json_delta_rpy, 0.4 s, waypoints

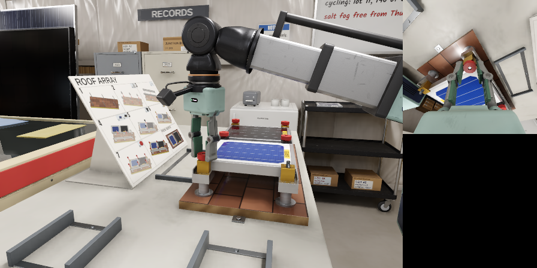R -27 608 992, 0 0 -100, 36 93 0, 30. Base. Camera -542 378 1157, 89 41 -22, 42 -91 0

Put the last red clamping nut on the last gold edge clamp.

{"arm": {"position": {"x": 1.4, "y": 0.2, "z": 5.0}, "rotation": {"roll": 0.0, "pitch": 0.0, "yaw": -0.6}, "grip": 0.45}}
